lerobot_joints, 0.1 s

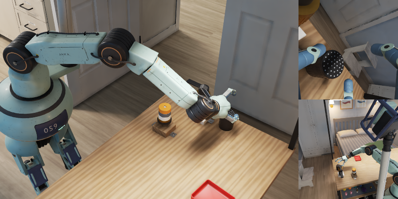R joints -28 64 60 -105 -53 120, 531 530 115, -9 86 -50, 84 34 43, 83, tips 0 -50 146, 43 25 147, -43 25 147. Torso joints 295. Base. Camera 1133 -479 1084, -56 53 -64, 69 72 0
{"j1.pos": -28.4, "j2.pos": 64.3, "j3.pos": 60.1, "j4.pos": -104.9, "j5.pos": -53.1, "j6.pos": 120.5, "grip.pos": 59, "thumb_x.pos": 0.0, "thumb_y.pos": -49.5, "thumb_z.pos": 146.4, "index_x.pos": 43.0, "index_y.pos": 25.1, "index_z.pos": 146.7, "middle_x.pos": -42.8, "middle_y.pos": 25.0, "middle_z.pos": 146.7, "t1.pos": 295.5, "forward.pos": 0.0, "left.pos": 0.0, "turn_left.pos": 0.0}

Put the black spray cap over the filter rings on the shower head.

{"j1.pos": -29.2, "j2.pos": 67.1, "j3.pos": 58.1, "j4.pos": -103.9, "j5.pos": -52.3, "j6.pos": 119.7, "grip.pos": 59, "thumb_x.pos": 0.0, "thumb_y.pos": -49.6, "thumb_z.pos": 146.3, "index_x.pos": 43.5, "index_y.pos": 25.1, "index_z.pos": 146.7, "middle_x.pos": -42.6, "middle_y.pos": 24.8, "middle_z.pos": 146.7, "t1.pos": 295.5, "forward.pos": 0.0, "left.pos": 0.0, "turn_left.pos": 0.0}
